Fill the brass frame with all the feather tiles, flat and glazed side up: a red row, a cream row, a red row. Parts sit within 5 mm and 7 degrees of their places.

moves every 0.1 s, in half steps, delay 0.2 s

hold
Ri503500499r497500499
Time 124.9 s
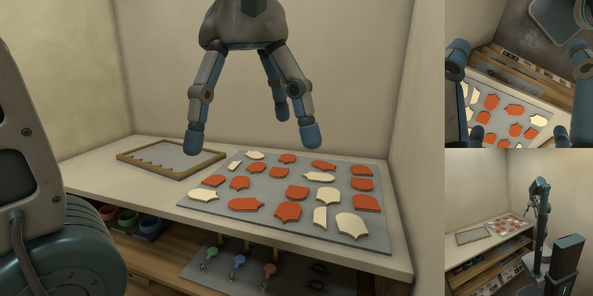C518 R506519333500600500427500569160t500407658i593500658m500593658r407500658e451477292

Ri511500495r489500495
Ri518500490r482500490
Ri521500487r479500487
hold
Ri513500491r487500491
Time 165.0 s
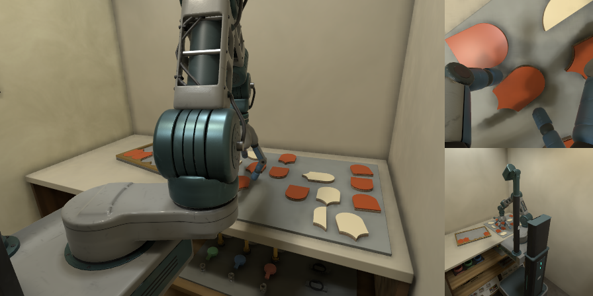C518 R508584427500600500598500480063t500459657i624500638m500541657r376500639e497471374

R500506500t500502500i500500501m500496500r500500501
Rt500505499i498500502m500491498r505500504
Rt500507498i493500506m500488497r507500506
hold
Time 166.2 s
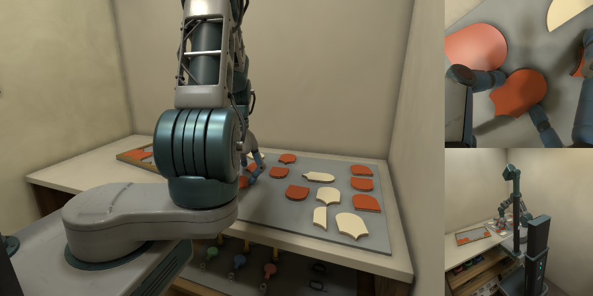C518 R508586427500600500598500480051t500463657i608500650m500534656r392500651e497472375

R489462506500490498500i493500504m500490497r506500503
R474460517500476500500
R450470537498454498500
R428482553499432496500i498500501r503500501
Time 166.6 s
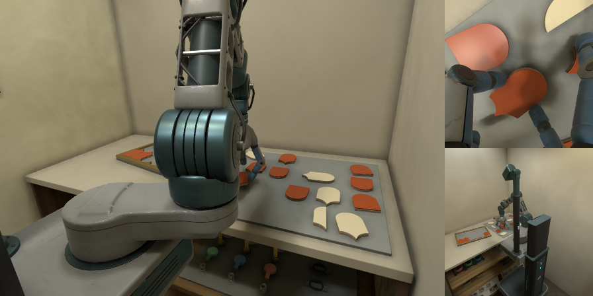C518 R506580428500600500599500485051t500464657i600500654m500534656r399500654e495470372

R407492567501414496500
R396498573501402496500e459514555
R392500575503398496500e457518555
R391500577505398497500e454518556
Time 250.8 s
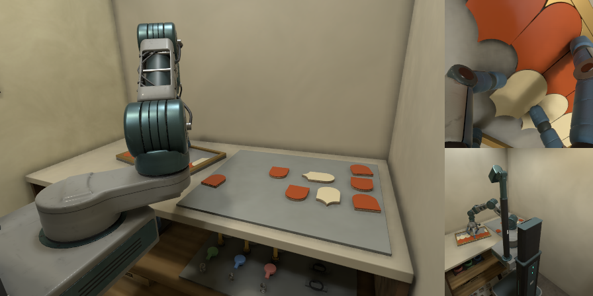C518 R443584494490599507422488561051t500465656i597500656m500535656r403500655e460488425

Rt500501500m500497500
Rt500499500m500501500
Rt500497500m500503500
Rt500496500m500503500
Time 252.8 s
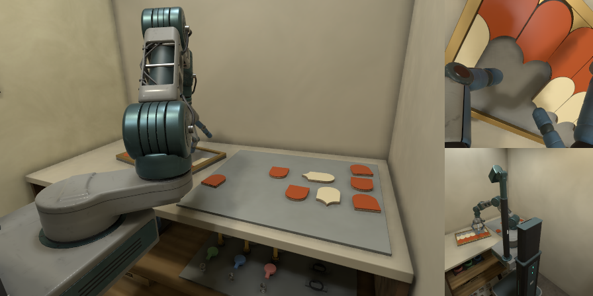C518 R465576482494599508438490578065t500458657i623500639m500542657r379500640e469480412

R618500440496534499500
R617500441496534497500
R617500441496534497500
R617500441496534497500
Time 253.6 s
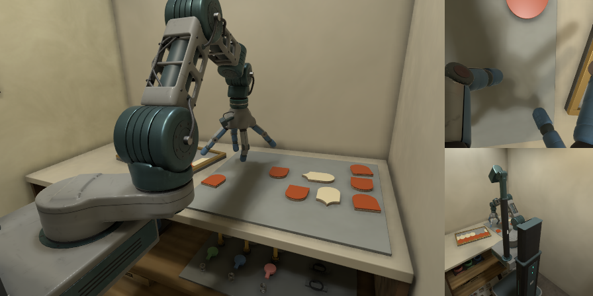C518 R519576455499600505488495599065t500458657i624500638m500542657r376500638e488479395

R617500441496534497500e549522479
R615500441496534499500e551524481
R617500441496534499500
R615502443496534499500
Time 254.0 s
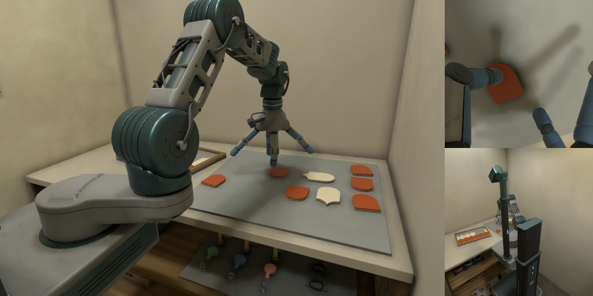C518 R544576442500600502513498599065t500458657i624500638m500542657r376500638e499483391

R604506447498532500500
R588512456498526500500
R563516470498518498500
R538518481498512498500
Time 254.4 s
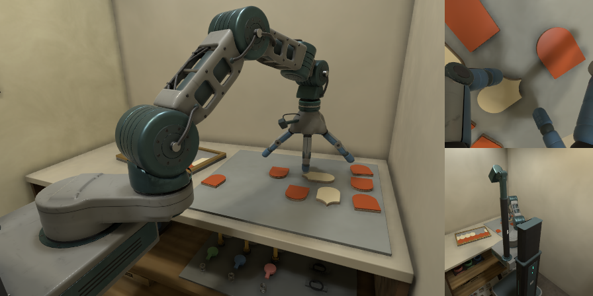C518 R564577432499600501533500595065t500458657i624500638m500542657r376500638e510490389

R518512493
hold
hold
R498500500
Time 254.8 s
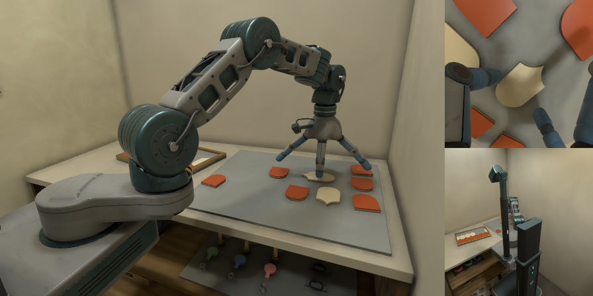C518 R569580430500600500538500593065t500458657i624500638m500542657r376500638e514493390

R500502500
R498514500t500502500i499500501m500495499r501500501
R498526500i501500500m500497500r499500500
R498530500i499500501m500496500r501500501
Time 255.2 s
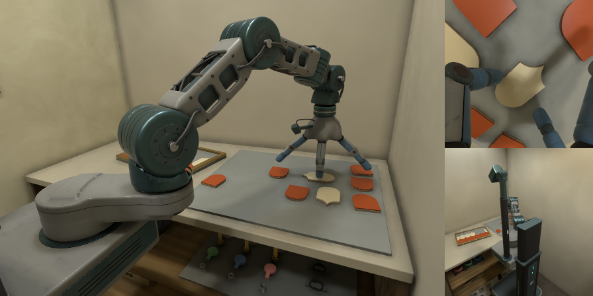C518 R569582430500600500538500593063t500459657i623500639m500541657r377500638e513493390

R500526500i501500499m500500501r499500500
R500516500t500502500i499500501m500497500r501500501
Rt500499500i501500499m500501500r499500499
Rt500502500i499500501m500496499r501500501
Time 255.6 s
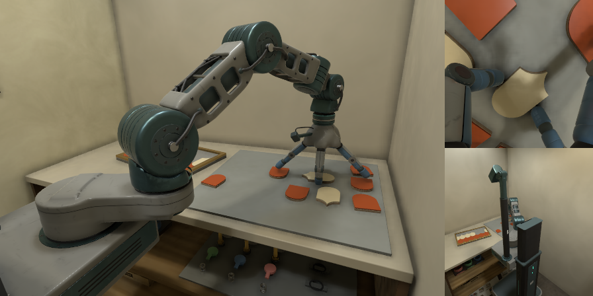C518 R569586430500600500538500593060t500460657i624500638m500539657r376500638e514494390

Rt500506499i496500503m500491498r505500504
Rt500508498i493500506m500488497r507500506
Ri493500506
R502504502500500500500t500508498i493500505m500491497r507500505
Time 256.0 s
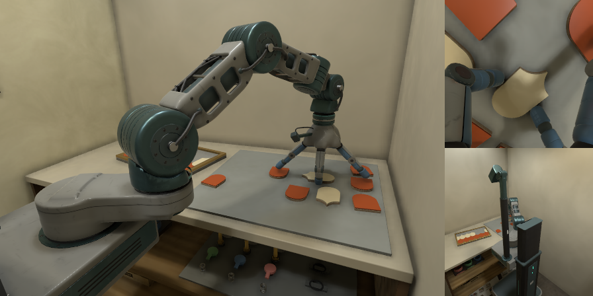C518 R569586430500600499538500593052t500462656i619500642m500533656r381500642e514495390

Ri493500505m500492498r507500505
Ri493500505r507500505
Ri493500505r507500505
Ri493500505r507500505
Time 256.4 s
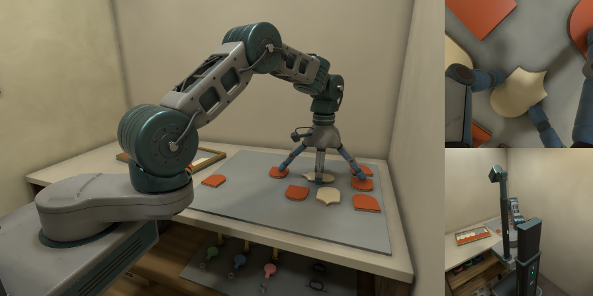C518 R569586430500600499538501593051t500462656i612500647m500533656r387500647e514495391

Ri493500504r507500504
R500502502i493500504r507500504
R500488502
R498474502i493500504m500491497r508500504
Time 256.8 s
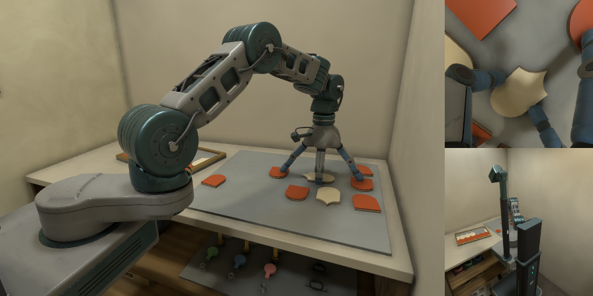C518 R569586430500600500538500593051t500463656i608500650m500533656r392500651e514495390

R489462506500506500500i494500503m500489497r507500503
R473460513500514500500i495500502r506500503
R446470528498524502500e469476504
R421482540498536502500t500507499i497500501m500489496
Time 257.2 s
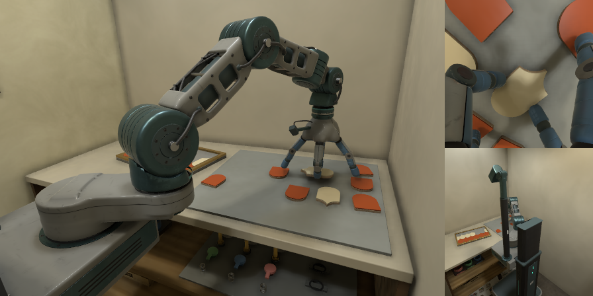C518 R566579431500600500542500591051t500463656i600500654m500534657r401500655e512491390

R401492550498546502500
R389496556497552504500
R385498559497554504500
R385498559497554504500
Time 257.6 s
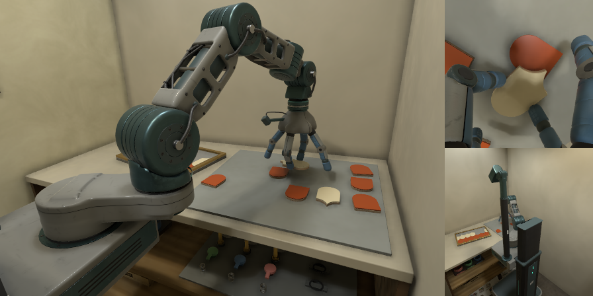C518 R546577441499600498569502573051t500463657i598500655m500533657r403500656e502484394

R383500559497554504500
R383500559499554504500e456488526
R383500557499554506500
R385498555499556506500
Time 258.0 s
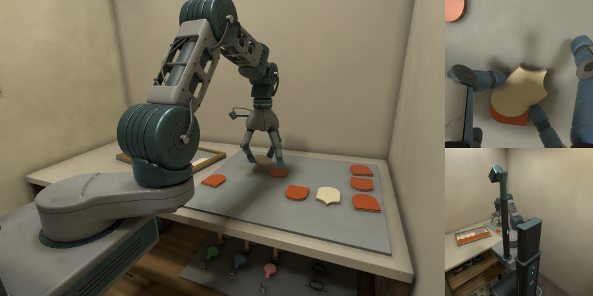C518 R518577455496600498594505535051t500463657i598500655m500533657r403500656e491479400

R383498559499556504500
R383500559501554504500
R385500557501554504500
R385500557501556506500
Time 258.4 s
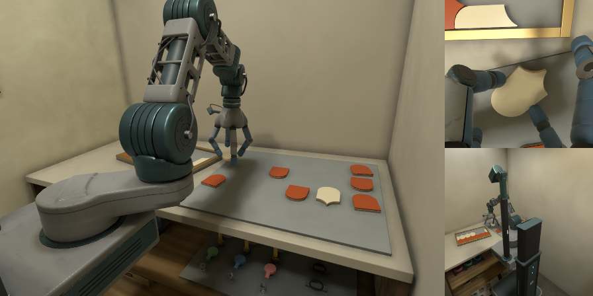C518 R496577466493600499600507499051t500463657i598500655m500533657r403500656e481477407

R383498559501556504500e455500532
R385500555501554504500
R397504549503548505500
R410510543502542502500
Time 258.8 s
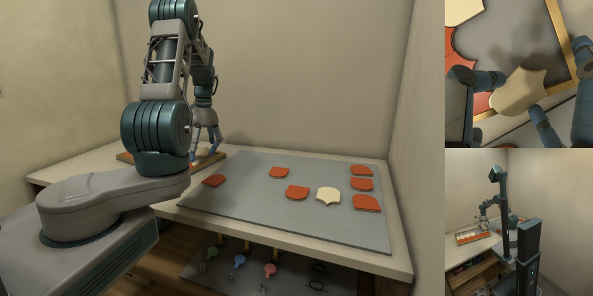C518 R471577479491600503591510460051t500463657i598500655m500533657r403500656e471477414

R437512532502530502500
R462514519502518502500
R484510507502508502500
hold
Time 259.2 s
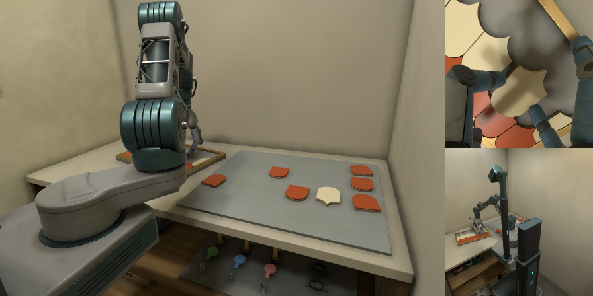C518 R456579486490599506579512440051t500463657i598500655m500533657r403500656e464477420

hold
hold
hold
hold
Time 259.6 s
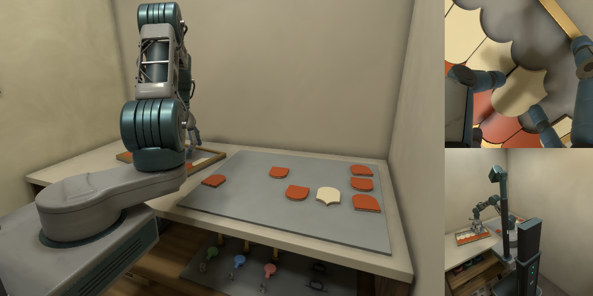C518 R456580486490599507578512439051t500463657i598500655m500533657r403500656e464477420

R504502503
R505506505
R503512505
R502516502
R500514500
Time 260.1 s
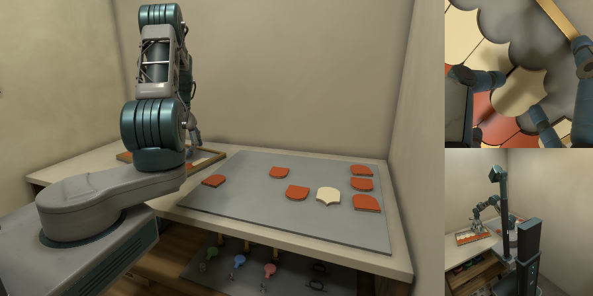C518 R456582487490599507578512439051t500463657i598500655m500533657r403500656e464478421

R498508498
R492504490
R487502485
R488502487
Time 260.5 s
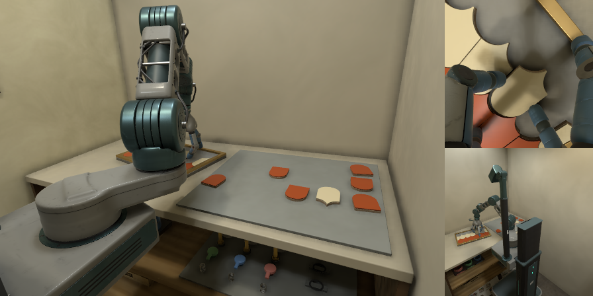C518 R456583486490599507578512439051t500463657i599500655m500533657r403500656e464479422

hold
hold
Rt500506498m500491497
Rt500502499m500497499
Rt500499500m500501500
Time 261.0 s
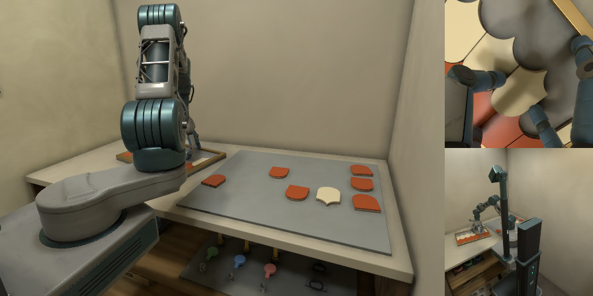C518 R454584485490599507578512439052t500463657i598500655m500534657r403500656e463478421

Rt500497500m500503500
R500500498500500498500t500495500m500505500
Rt500494500i512500494m500508500r486500493
R500500500t500497500i518500489r486500492
Ri515500491m500505501r476500483
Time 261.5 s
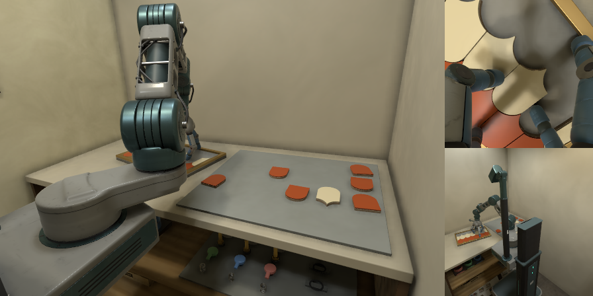C518 R454583485490599507578512439060t500458657i599500655m500538657r401500655e463478421

Ri514500490m500504501r485500488
R500498500i509500493
R500494500i508500494m500504501r494500495
R500482500i506500496
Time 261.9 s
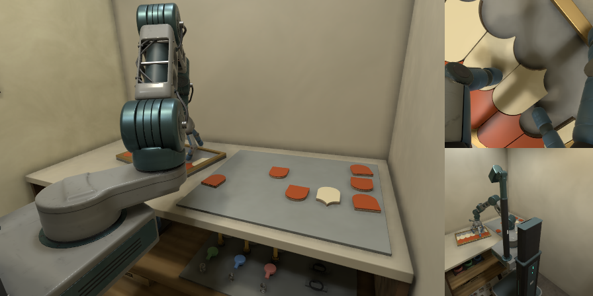C518 R454583485490599507578512439066t500457657i619500642m500542657r379500641e463478421

R502472500i504500497m500500501
R512472492500498500500m500499500r499500499
R524476482i501500499
R548482465498498500500
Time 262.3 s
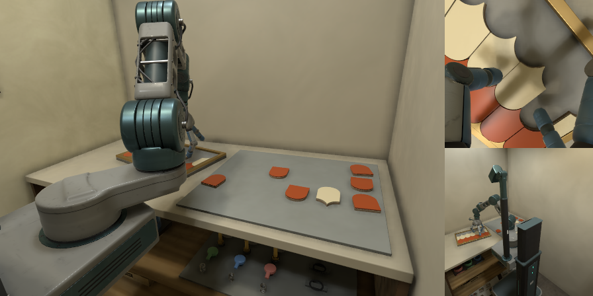C518 R455579484490599507579512439067t500457657i624500639m500544658r376500638e463476418

R569488450498496498500
R588496436498494498500
R600498428498494498500e544492441
R604500425496494497500e544496441
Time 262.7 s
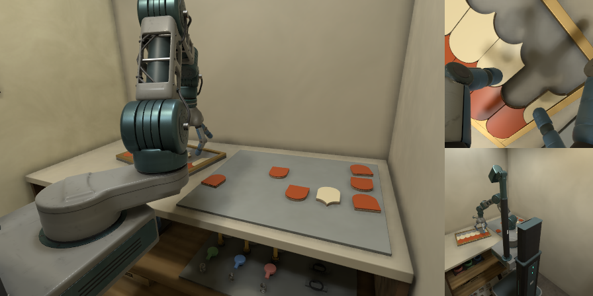C518 R469576474491599506581510442066t500457657i624500638m500543658r376500638e469473409

R603500422496494497500
R602500424496494497500
R602500424498494498500
R605500423498494498500
